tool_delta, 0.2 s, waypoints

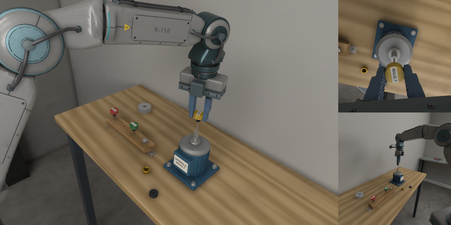R 100 367 551, 2 100 1, 89 -1 -46, 28. Base. Camera 1437, 3 55 83, 100 -5 0

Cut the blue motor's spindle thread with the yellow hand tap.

R501499499500500439472 B500500500
